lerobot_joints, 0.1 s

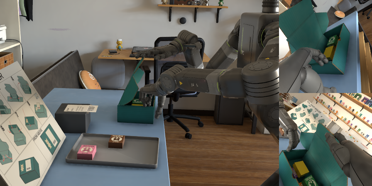R joints 29 22 -28 134 28 -77 16, 430 -65 1036, 38 28 -88, 71 52 47, 31, tips 55 103 75, 27 146 92, 4 153 102, -18 145 97, -40 123 85. L joints 60 62 -75 112 90 -30 -22, 439 124 932, 15 -25 -96, -48 83 -29, 63, tips 15 -8 124, 24 -86 125, 6 -87 125, -10 -40 66, -21 -39 60. Torso joints 325. Base. Camera 456 1342 1341, 2 -96 -27, -100 -3 3
{"right_j1.pos": 28.8, "right_j2.pos": 21.8, "right_j3.pos": -28.4, "right_j4.pos": 133.7, "right_j5.pos": 27.7, "right_j6.pos": -77.3, "right_j7.pos": 15.7, "right_grip.pos": 33, "right_thumb_x.pos": 55.2, "right_thumb_y.pos": 103.5, "right_thumb_z.pos": 74.8, "right_index_x.pos": 27.1, "right_index_y.pos": 146.1, "right_index_z.pos": 91.7, "right_middle_x.pos": 4.5, "right_middle_y.pos": 153.5, "right_middle_z.pos": 101.7, "right_ring_x.pos": -17.5, "right_ring_y.pos": 145.0, "right_ring_z.pos": 97.4, "right_little_x.pos": -40.0, "right_little_y.pos": 122.8, "right_little_z.pos": 85.1, "left_j1.pos": 59.7, "left_j2.pos": 62.4, "left_j3.pos": -75.1, "left_j4.pos": 112.4, "left_j5.pos": 90.1, "left_j6.pos": -30.1, "left_j7.pos": -22.1, "left_grip.pos": 66, "left_thumb_x.pos": 15.1, "left_thumb_y.pos": -8.1, "left_thumb_z.pos": 124.3, "left_index_x.pos": 24.1, "left_index_y.pos": -85.7, "left_index_z.pos": 125.0, "left_middle_x.pos": 6.5, "left_middle_y.pos": -86.6, "left_middle_z.pos": 125.2, "left_ring_x.pos": -10.1, "left_ring_y.pos": -40.1, "left_ring_z.pos": 66.1, "left_little_x.pos": -21.4, "left_little_y.pos": -39.2, "left_little_z.pos": 59.7, "t1.pos": 324.8, "forward.pos": 0.0, "left.pos": 0.0, "turn_left.pos": 0.0}

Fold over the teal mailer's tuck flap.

{"right_j1.pos": 20.7, "right_j2.pos": 22.4, "right_j3.pos": -27.9, "right_j4.pos": 133.8, "right_j5.pos": 23.9, "right_j6.pos": -65.7, "right_j7.pos": 12.1, "right_grip.pos": 31, "right_thumb_x.pos": 55.3, "right_thumb_y.pos": 103.4, "right_thumb_z.pos": 74.8, "right_index_x.pos": 29.3, "right_index_y.pos": 144.0, "right_index_z.pos": 92.9, "right_middle_x.pos": 4.4, "right_middle_y.pos": 153.0, "right_middle_z.pos": 102.4, "right_ring_x.pos": -17.2, "right_ring_y.pos": 144.8, "right_ring_z.pos": 97.6, "right_little_x.pos": -40.0, "right_little_y.pos": 122.7, "right_little_z.pos": 84.7, "left_j1.pos": 59.7, "left_j2.pos": 62.0, "left_j3.pos": -75.4, "left_j4.pos": 112.0, "left_j5.pos": 90.0, "left_j6.pos": -30.8, "left_j7.pos": -22.0, "left_grip.pos": 66, "left_thumb_x.pos": 15.5, "left_thumb_y.pos": -7.7, "left_thumb_z.pos": 124.2, "left_index_x.pos": 24.1, "left_index_y.pos": -85.4, "left_index_z.pos": 125.0, "left_middle_x.pos": 6.8, "left_middle_y.pos": -87.0, "left_middle_z.pos": 126.2, "left_ring_x.pos": -10.1, "left_ring_y.pos": -40.4, "left_ring_z.pos": 65.7, "left_little_x.pos": -21.1, "left_little_y.pos": -39.2, "left_little_z.pos": 59.8, "t1.pos": 324.6, "forward.pos": 0.0, "left.pos": 0.0, "turn_left.pos": 0.0}
